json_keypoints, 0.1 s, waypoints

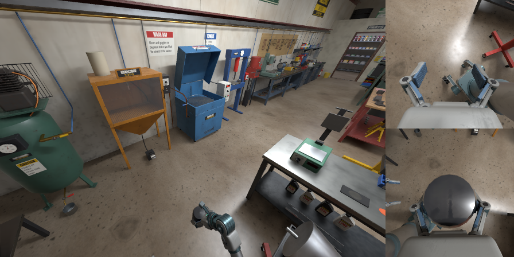R 382 -100 1027, 53 46 -71, 65 -76 0, 79. L 249 135 837, 55 -46 -70, -64 -77 0, 96. Base. Head -10 35. Camera 66 -15 1870, 81 -14 -57, -17 -98 0
{"right": {"points": [317.6, -155.5, 1112.2, 349.3, -62.8, 1027.1, 413.9, -137.6, 1027.0]}, "left": {"points": [183.1, 190.4, 920.6, 211.8, 91.0, 836.7, 286.1, 180.0, 836.7]}, "base": [0.0, 0.0, 0.000], "head": [-0.175, 0.610]}

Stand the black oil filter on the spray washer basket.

{"right": {"points": [318.7, -155.7, 1112.6, 353.4, -66.6, 1027.4, 411.7, -134.0, 1027.3]}, "left": {"points": [184.1, 190.0, 920.6, 212.6, 90.7, 836.5, 287.0, 179.7, 836.6]}, "base": [18.0, -2.0, -0.004], "head": [-0.171, 0.608]}
